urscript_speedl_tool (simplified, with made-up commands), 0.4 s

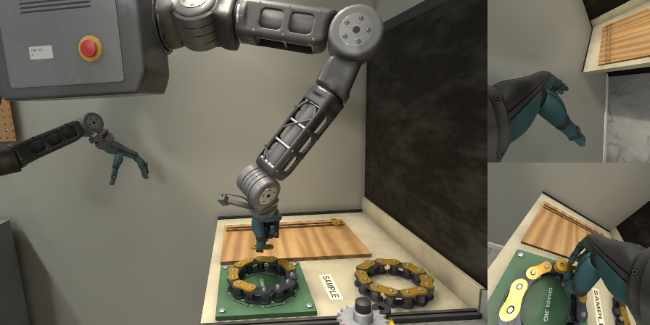R 32 375 796, -2 100 0, 26 0 96, 8, tips 18 31 107, 19 63 108, 6 45 63, -11 43 56. L -410 247 1131, 1 100 -1, -80 0 -61, 96, tips 15 12 123, 21 -106 124, 4 -106 125, -13 -107 122. Base. Camera 456, -1 18 98, 100 5 0

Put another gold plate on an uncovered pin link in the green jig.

right: speedl(in_tool([-0.071, -0.221, 0.001, 0.05, 0.03, -0.97]), a=5)
right: rq_move(255)
right: set_thumb([0.000, 0.000, 0.000])
right: set_index([0.000, 0.000, 0.000])
right: set_middle([0.000, 0.000, 0.000])
right: set_ring([0.000, 0.000, 0.000])
left: speedl(in_tool([0.000, 0.000, 0.000, 0.00, 0.00, 0.00]), a=5)
left: rq_move(0)
left: set_thumb([0.000, 0.000, 0.000])
left: set_index([0.000, 0.000, 0.000])
left: set_middle([0.000, 0.000, 0.000])
left: set_ring([0.000, 0.000, 0.000])
set_base([0.000, 0.000, 0.000])
